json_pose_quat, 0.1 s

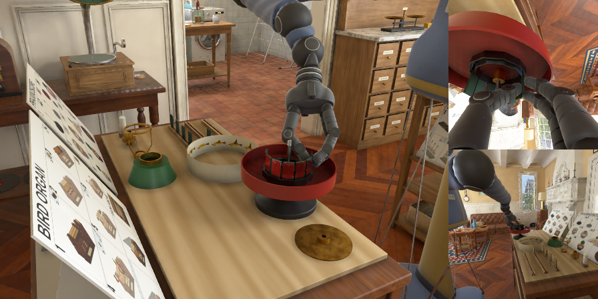R 641 89 133, 27 63 -73, -90 43 4, 2, tips 0 -13 176, 15 11 178, -15 11 178. Camera 1069 731 493, -30 -86 -42, -94 33 0
{"arm": {"position": [0.641, 0.089, 0.133], "rotation": [0.302, -0.489, 0.789, 0.215], "gripper": 0.002, "thumb": [0.000, -0.013, 0.176], "index": [0.015, 0.011, 0.178], "middle": [-0.015, 0.011, 0.178]}}

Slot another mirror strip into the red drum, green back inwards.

{"arm": {"gripper": 0.009, "thumb": [0.000, -0.018, 0.176], "index": [0.015, 0.016, 0.178], "middle": [-0.015, 0.016, 0.178]}}
